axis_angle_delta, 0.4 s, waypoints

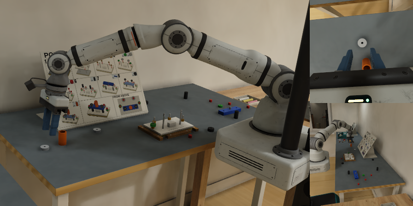R 525 608 70, 1 16 -99, 100 -10 0, 42. Base. Camera -563 1262 614, 65 -68 -33, -70 -71 8

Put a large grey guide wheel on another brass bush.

position: 0.4 1.4 -2.7; rotation: 0.78 -0.62 0.02 0.4
base: 0.0 0.0 0.0
